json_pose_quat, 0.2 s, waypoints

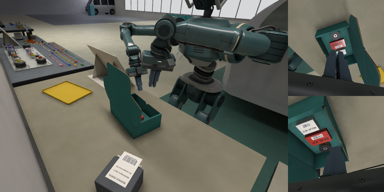R 418 -61 146, 5 46 -89, -99 12 0, 0. L 509 155 291, 1 -21 -98, 85 -51 12, 4. Base. Camera 857 576 554, -51 -69 -51, -82 58 3
{"right": {"position": [0.418, -0.061, 0.146], "rotation": [0.178, -0.643, 0.728, 0.159], "gripper": 0.000}, "left": {"position": [0.509, 0.155, 0.291], "rotation": [0.094, 0.867, 0.487, -0.045], "gripper": 0.004}, "base": [0.000, 0.000, 0.000]}

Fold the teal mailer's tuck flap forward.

{"right": {"position": [0.416, -0.052, 0.137], "rotation": [0.212, -0.670, 0.682, 0.204]}, "left": {"position": [0.527, 0.111, 0.328], "rotation": [0.159, 0.790, 0.580, -0.115], "gripper": 0.000}, "base": [0.000, 0.000, -0.001]}
